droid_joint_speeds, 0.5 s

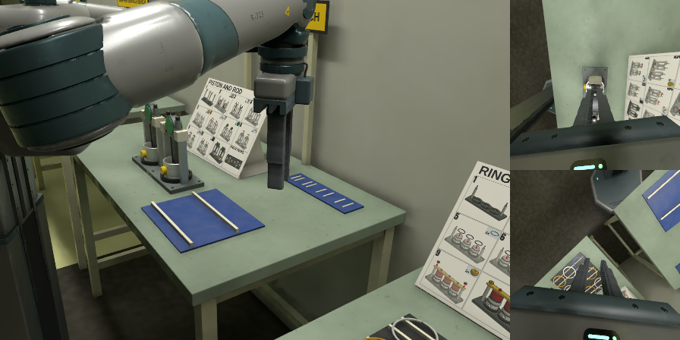R joints 106 66 -91 117 102 -99 74, 500 -378 328, 0 0 -100, 39 92 0, 26. L joints 78 128 -79 141 96 -85 141, 173 552 240, 0 0 -100, 79 61 0, 12. Torso joints 804. Base. Camera 396 -1015 604, 10 92 -38, 100 -10 1

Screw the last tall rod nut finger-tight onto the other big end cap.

[0.00, 0.00, 0.00, 0.00, 0.00, 0.00, 0.00, 0.80, 0.08, -0.02, -0.03, 0.00, 0.00, -0.06, -1.99, 1.00, 0.000, 0.000, 0.000, 0.000]
